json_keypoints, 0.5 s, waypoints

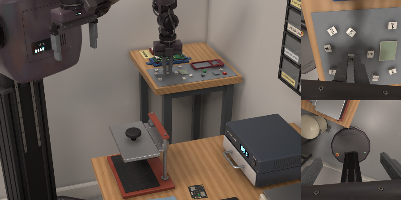R 306 -28 357, 0 0 -100, 0 -100 0, 110. L 91 569 27, 0 0 -100, 59 80 0, 11. Base. Camera 1346 -782 880, -62 62 -47, 71 70 -1
{"right": {"points": [306.1, -28.3, 476.9, 306.2, 36.6, 356.9, 305.9, -93.4, 357.0]}, "left": {"points": [90.4, 569.4, 147.4, 100.1, 581.6, 27.4, 81.6, 556.6, 27.3]}, "base": [0.0, 0.0, 0.000]}

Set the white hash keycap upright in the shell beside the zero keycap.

{"right": {"points": [305.8, -28.7, 477.0, 306.0, 36.4, 357.1, 305.7, -93.6, 357.0]}, "left": {"points": [14.3, 611.4, 166.0, 22.0, 623.9, 46.1, 7.8, 599.8, 45.9]}}
